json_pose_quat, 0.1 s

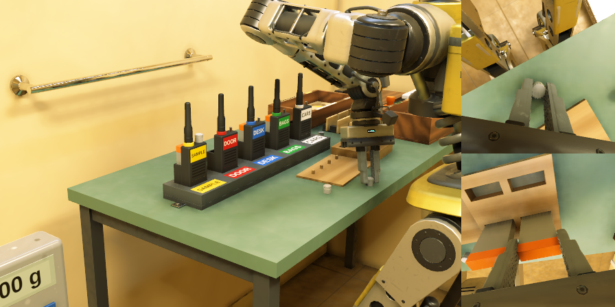R 286 -247 898, -20 -3 -98, 15 -99 0, 47. L 167 -14 818, -24 17 -96, 60 80 -1, 15. Base. Camera -425 1123 1276, 63 -71 -31, -75 -67 0
{"right": {"position": [0.286, -0.247, 0.898], "rotation": [0.008, 0.992, 0.073, -0.100], "gripper": 0.047}, "left": {"position": [0.167, -0.014, 0.818], "rotation": [0.142, -0.315, -0.937, -0.044], "gripper": 0.015}, "base": [0.000, 0.000, 0.000]}

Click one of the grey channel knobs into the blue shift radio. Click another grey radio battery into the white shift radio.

{"right": {"position": [0.285, -0.247, 0.901], "rotation": [0.006, 0.993, 0.070, -0.098], "gripper": 0.037}, "left": {"position": [0.167, -0.014, 0.822], "gripper": 0.000}}
